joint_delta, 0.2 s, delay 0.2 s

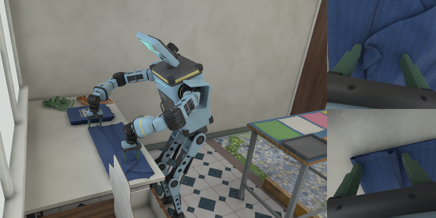R joints 94 36 -92 77 80 -76 -48, 562 -247 828, 1 0 -100, -100 1 -1, 70. L joints 110 48 -119 108 81 -63 -28, 441 257 834, 0 -1 -100, 100 1 0, 70. Torso joints 460. Base. Camera 860 1542 1769, -40 -82 -40, -91 41 6

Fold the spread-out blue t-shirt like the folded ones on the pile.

R499550479608485509563500 L498537488587450494562500
